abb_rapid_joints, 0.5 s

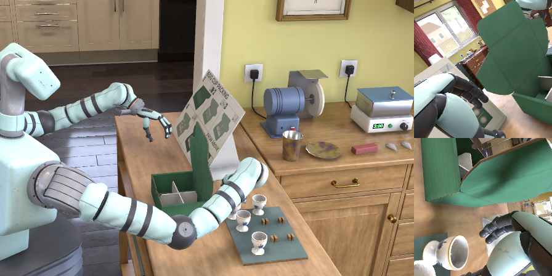R joints 52 46 -8 67 116 -98 -59, 625 -306 95, 43 8 -90, 0 100 9, 58, tips 12 4 104, 18 75 105, 3 75 105. L joints 63 35 -27 82 102 -72 9, 609 51 163, 1 -41 -91, -60 73 -34, 45, tips 13 -10 104, 18 -68 105, 3 -68 105. Torso joints 222. Base. Camera -577 -1336 1106, 64 62 -46, 71 -70 5
T_ROB_R: MoveAbsJ [51.8,46.0,-7.8,67.3,116.1,-98.4,-59.3], vmax, fine, tool0;
T_ROB_R: g_MoveTo 58.4;
T_ROB_R: Set_thumb [12.3,3.8,104.2];
T_ROB_R: Set_index [18.0,74.7,104.9];
T_ROB_R: Set_middle [3.1,74.7,105.0];
T_ROB_L: MoveAbsJ [63.0,35.4,-27.2,81.6,101.6,-71.9,8.6], vmax, fine, tool0;
T_ROB_L: g_MoveTo 45.1;
T_ROB_L: Set_thumb [12.6,-10.4,104.4];
T_ROB_L: Set_index [17.6,-67.9,105.5];
T_ROB_L: Set_middle [3.5,-68.3,105.0];
Set_torso [221.8];
Set_base [0.0,0.0,0.0];

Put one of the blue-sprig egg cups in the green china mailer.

T_ROB_R: MoveAbsJ [49.1,43.8,-7.5,66.5,113.1,-95.4,-63.0], vmax, fine, tool0;
T_ROB_R: g_MoveTo 58.1;
T_ROB_R: Set_thumb [12.4,3.2,104.0];
T_ROB_R: Set_index [17.9,74.9,104.9];
T_ROB_R: Set_middle [3.1,74.9,105.0];
T_ROB_L: g_MoveTo 45.3;
T_ROB_L: Set_thumb [12.6,-10.3,104.4];
T_ROB_L: Set_index [17.6,-68.5,105.4];
T_ROB_L: Set_middle [3.5,-68.4,105.0];
Set_base [-0.1,-0.1,0.0];
